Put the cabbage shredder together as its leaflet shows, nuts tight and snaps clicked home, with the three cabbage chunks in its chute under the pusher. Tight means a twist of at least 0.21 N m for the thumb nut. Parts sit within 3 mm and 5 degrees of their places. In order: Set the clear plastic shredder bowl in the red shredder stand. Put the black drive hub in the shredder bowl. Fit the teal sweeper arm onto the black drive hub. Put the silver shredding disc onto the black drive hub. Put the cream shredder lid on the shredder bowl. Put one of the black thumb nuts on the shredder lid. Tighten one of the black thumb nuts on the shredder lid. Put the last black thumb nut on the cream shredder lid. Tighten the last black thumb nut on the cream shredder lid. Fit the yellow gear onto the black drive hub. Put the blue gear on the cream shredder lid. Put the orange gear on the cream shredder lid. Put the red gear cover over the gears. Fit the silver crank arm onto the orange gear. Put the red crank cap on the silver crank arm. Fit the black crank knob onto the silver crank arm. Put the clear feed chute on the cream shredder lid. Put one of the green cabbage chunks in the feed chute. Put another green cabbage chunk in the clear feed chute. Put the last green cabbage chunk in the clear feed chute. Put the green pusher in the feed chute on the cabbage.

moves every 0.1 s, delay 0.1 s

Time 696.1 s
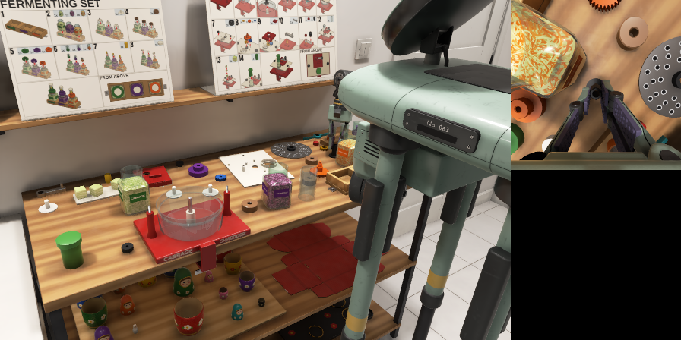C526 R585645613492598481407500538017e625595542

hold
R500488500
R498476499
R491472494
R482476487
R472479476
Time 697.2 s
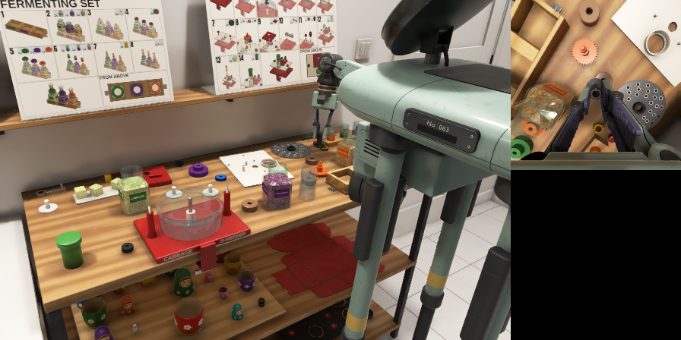C526 R564628594493598482408500539017e627584538

R463486456499502501500
R463487457
R463487457
R463487457499501500500e489485500
R463487457e487483500
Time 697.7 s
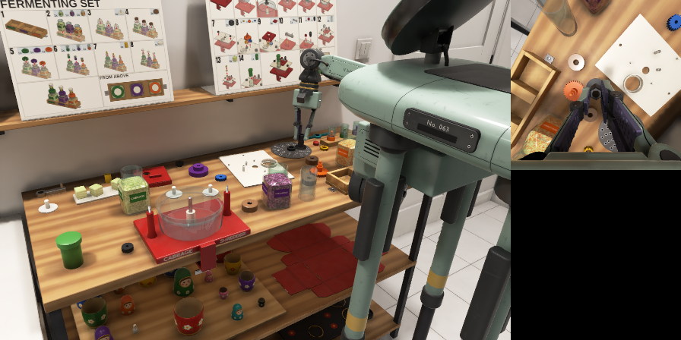C526 R545621572492598482409500541017e626578536

R463487457e485487502
R463488458499501501500e482500509
R463488458e479501511
R463489457499501500500e475502513
R463488456499501500500e471502513
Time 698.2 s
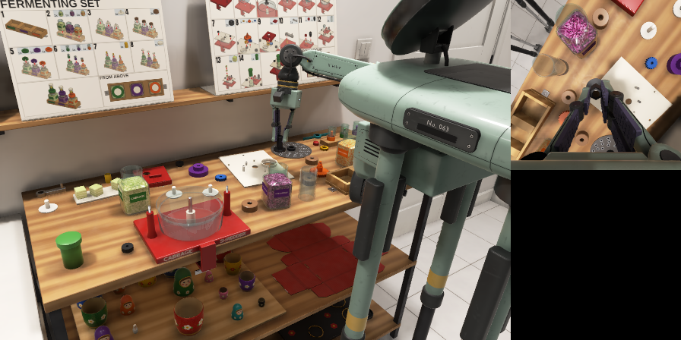C526 R525614551492598481409500542017e617574539

R463490457e469498510
R463491458499501501500e465501511
R463492456500501501500e463500510
R463494456e459503510
R463497455500501500500e456502508
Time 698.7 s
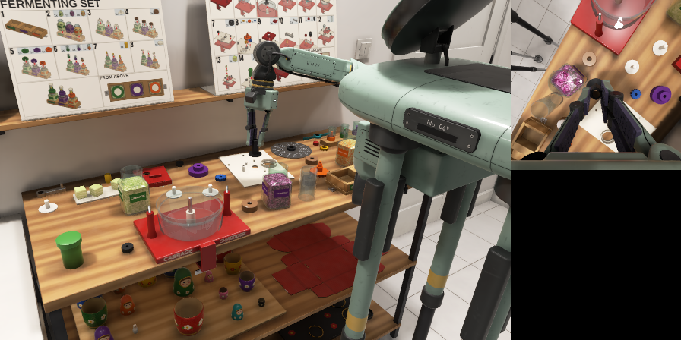C526 R506610529491598482410500544017e601573545

R463499455e455500505
R464500456499501501500e453504503
R465500456499501501500e453503500
R463501455e449505498
R463502456500501501500e448505494
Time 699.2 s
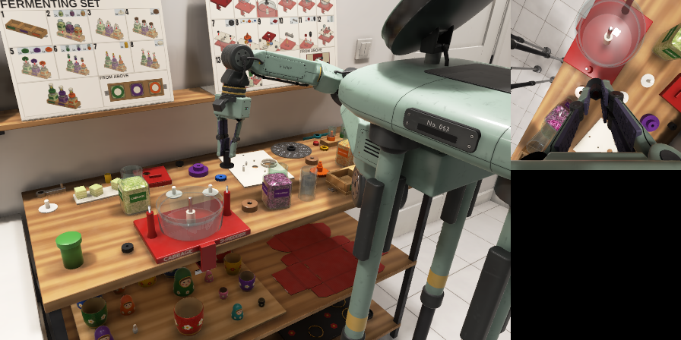C526 R486609507491598481411501545017e576574548

R464505456e450505491
R465508457500501501500e448510489
R470510462e455510488
R476511471500501500500e467506489
R486507484
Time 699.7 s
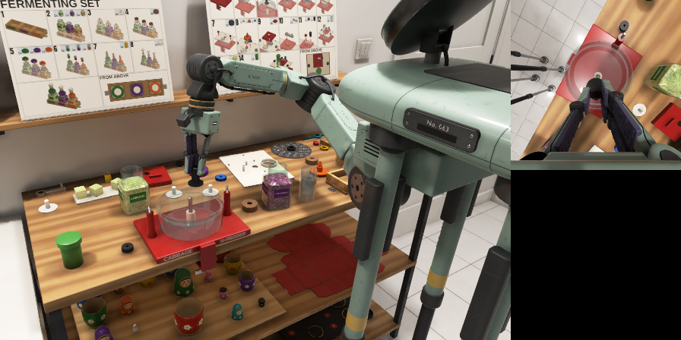C526 R469613486491598482411501546017e550577544

R495502494
hold
hold
hold
hold
R500509501
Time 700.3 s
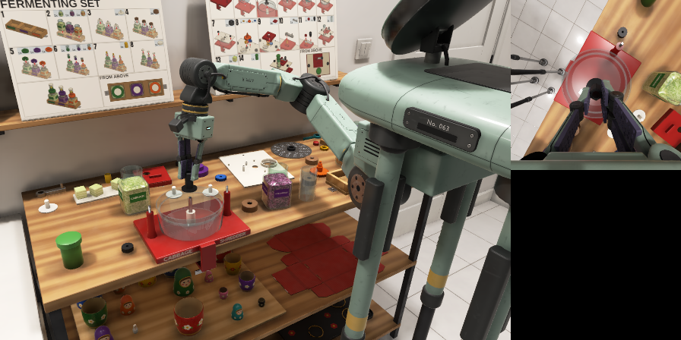C526 R466614483491598481412500547017e545578542

R500517501
R500518500500501500500
R500514500
R501513500
R500515500
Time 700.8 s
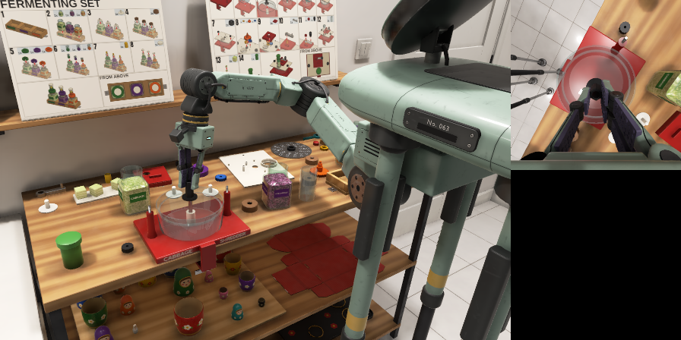C526 R466622483491598482412500547017e546581543

R500520500
R500524500
R500520500
R500513500
hold
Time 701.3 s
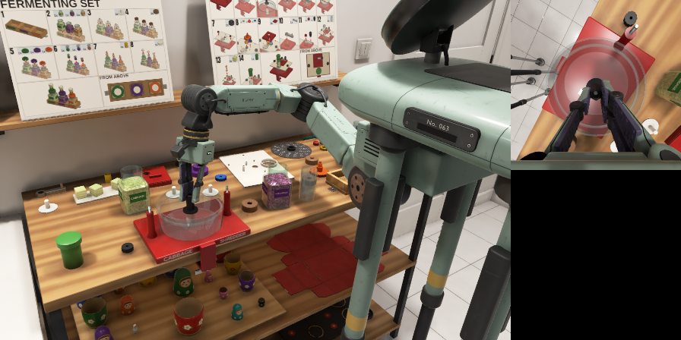C526 R466631483491598482412500547017e546585545

R500502500
hold
hold
R500500500
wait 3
R500500500500500500510
hold
hold
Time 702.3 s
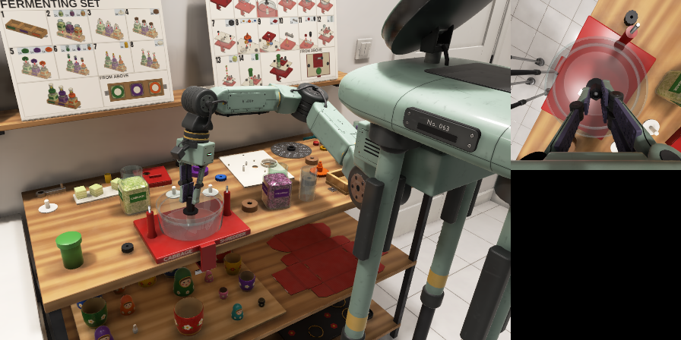C526 R466631483490598482412500547018e546585545

hold
hold
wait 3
R501489502500500500519
R502478504
R504471508501502500500
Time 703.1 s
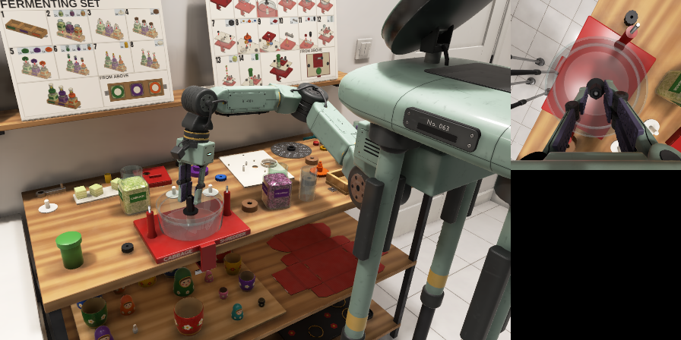C526 R466630483491598482412500547027e546585545

R508472512502504498500
R514479521503510496500
R519489529503515495500
R521498533504517495500
R522501533505518495500
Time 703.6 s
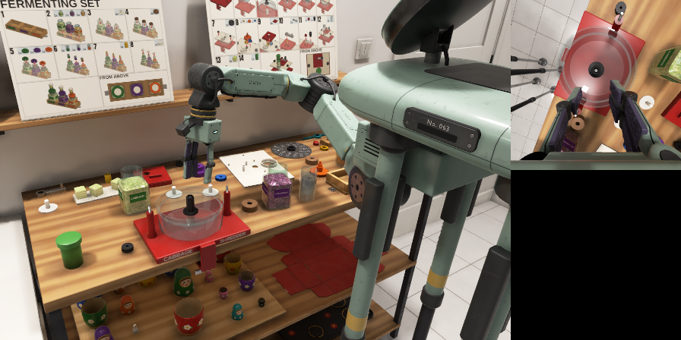C526 R472618492492599486419502558046e553577545

R522503533506519495500
R522504532506519495500
R522505533506519495500e520503506
R521505533506518496500e518508507
R520505532506518496500e520503505
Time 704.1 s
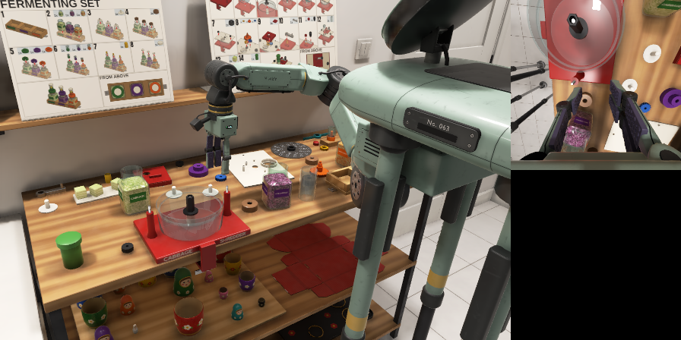C526 R484619508498600497443501582046e566574547

R521505533506518496500
R522505533506518497500
R521506532507518498500
R521506533507519498500
R521505533508518498500
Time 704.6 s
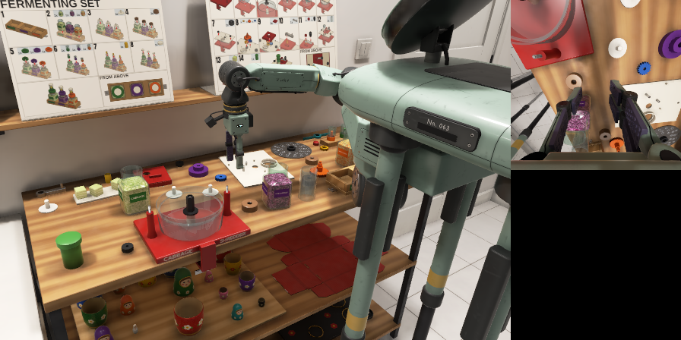C526 R495622525504600507472495596046e578573548

R521505533508518499500
R521506533508518499500
R522506533508518500500
R522506534508518500500e519505500
R521506533508517500500e516513504
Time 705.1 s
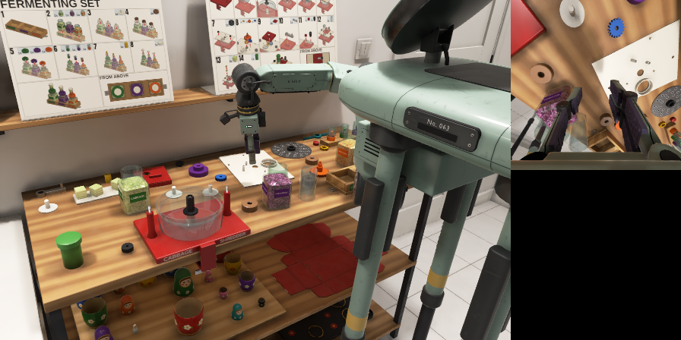C526 R507625542510598518504482598046e590570546

R520506534508517500500e515510503
R521506534509518501500
R521506534510518502500
R521506534510517502500
R521506535510517501500
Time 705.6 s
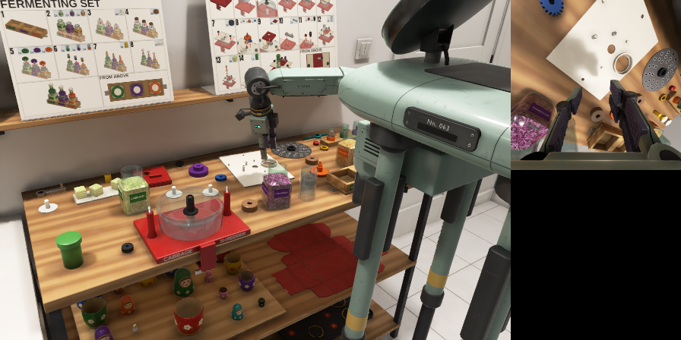C526 R519629561517594529537466587046e600572545

R520506534510517502500
R520506534510517502500
R520505534510516502500
R520505534511516502500
R520505535512516503500
